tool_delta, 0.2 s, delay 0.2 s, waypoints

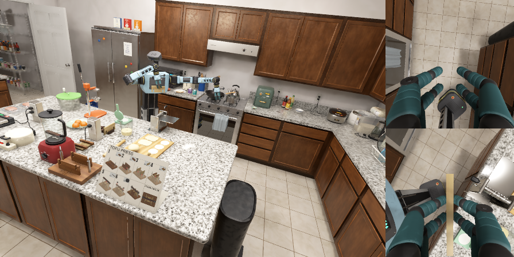R -299 583 2189, 25 97 5, 19 0 -98, 5, tips 18 -11 130, 19 11 130, -19 11 131, -19 -11 130. L 381 683 2338, 25 97 -6, -24 0 -97, 25, tips 19 20 131, 19 -21 131, -19 -20 131, -19 20 131. Base. Camera 964, 5 43 90, 99 -12 0

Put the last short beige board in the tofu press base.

R500500500500500500495t500518491i500470481m500469480r500527484 L500500500500500499499t500500500i500500501m500500500r500499500 B500498464
